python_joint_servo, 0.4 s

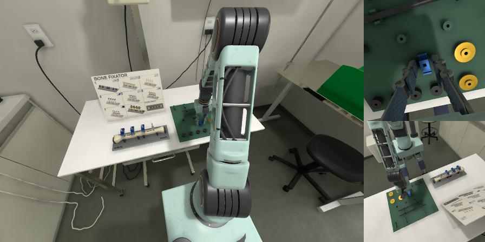R joints 17 34 0 111 0 34 -17, 469 -139 792, 0 -1 -100, -1 -100 1, 32. Torso joints 289. Base. Camera -5 115 1421, 62 -16 -76, -26 -97 0
arm.servo_j([0.300, 0.602, -0.004, 1.936, -0.009, 0.598, -0.291])
arm.gripper.move(0.032)
torso.move(0.289)
base.move(0.000, 0.000, 0.000)

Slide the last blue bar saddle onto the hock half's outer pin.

arm.servo_j([0.300, 0.603, -0.004, 1.936, -0.009, 0.596, -0.291])
arm.gripper.move(0.000)
